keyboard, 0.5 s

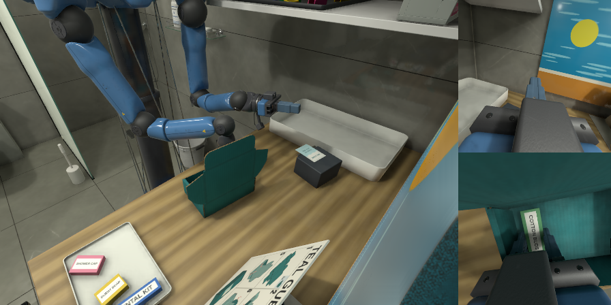R 15 641 641, 15 97 -21, -82 0 -57, 36. L 224 376 716, 83 -13 -54, -54 0 -84, 0. Base. Camera 668, 0 62 79, 100 0 0

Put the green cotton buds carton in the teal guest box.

R> a1 r4 w1 z7 L> z4
